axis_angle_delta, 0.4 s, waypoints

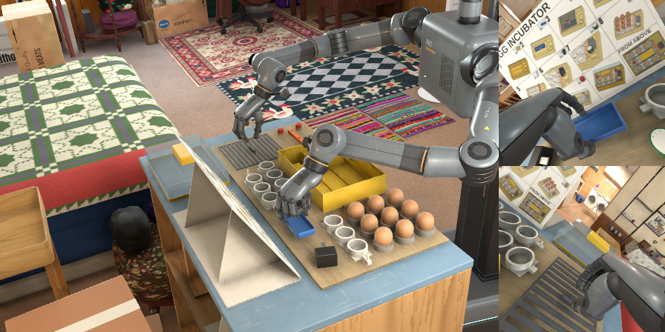R 689 -160 848, 0 0 -100, 98 20 0, 21, tips 17 28 124, 25 65 125, 6 65 124, -13 41 67. L 669 299 841, 0 0 -100, -94 -35 0, 29, tips 16 -14 124, 26 -75 125, 6 -44 69, -13 -41 61. Base. Camera 950 1445 1704, -13 -85 -51, -98 20 -9

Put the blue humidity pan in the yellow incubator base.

right position: 0.0 0.1 0.0; rotation: 0.00 0.04 1.00 0.5; gripper: 2.1; thumb: 0.0 0.0 0.0; index: 0.0 0.0 0.0; middle: 0.0 0.0 0.1; ring: 0.0 0.0 0.0
left position: -5.1 -5.3 4.7; rotation: -0.32 0.52 -0.79 0.6; gripper: 1.4; thumb: 0.3 -1.1 -0.1; index: -0.1 1.1 -0.2; middle: 0.0 0.0 -0.4; ring: 0.0 -0.1 -0.4
base: 0.0 0.0 0.0
